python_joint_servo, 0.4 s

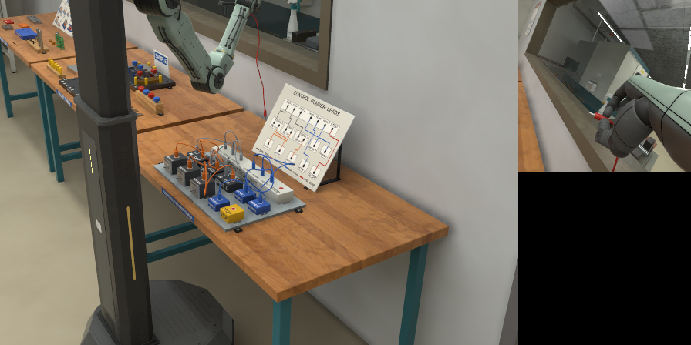R joints -26 31 107 27 -69 -7, 652 422 497, 28 54 -79, 61 54 58, 0, tips 24 46 128, 24 70 131, 8 54 75, -13 51 68. Torso joints 735. Base. Camera -720 -1841 1078, 48 76 -44, 85 -53 1
arm.servo_j([-0.454, 0.549, 1.874, 0.466, -1.209, -0.119])
arm.gripper.move(0.000)
arm.move_thumb(0.024, 0.046, 0.128)
arm.move_index(0.024, 0.070, 0.131)
arm.move_middle(0.008, 0.054, 0.075)
arm.move_ring(-0.013, 0.051, 0.068)
torso.move(0.735)
base.move(0.000, 0.000, 0.000)

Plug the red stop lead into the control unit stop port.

arm.gripper.move(0.001)
arm.move_thumb(0.025, 0.050, 0.126)
arm.move_index(0.025, 0.066, 0.129)
arm.move_ring(-0.013, 0.051, 0.067)
